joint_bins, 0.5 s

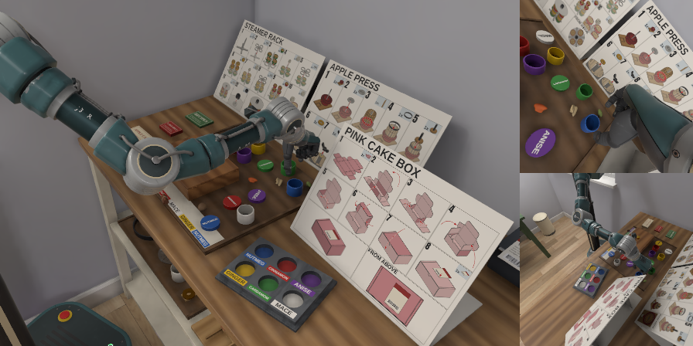R joints 15 50 5 67 60 -60 -24, 534 -543 104, -1 0 -100, 100 1 -1, 35, tips 15 12 124, 15 81 125, 6 43 74, -9 40 66, -21 40 60. Torso joints 801. Base. Camera -353 -976 812, 68 42 -60, 53 -85 1

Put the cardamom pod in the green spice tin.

132 127 126 122 128 129 124 94 128 128 128 128 128 128 128 128 128 128 128 128 128 128 128 128 128 128 128
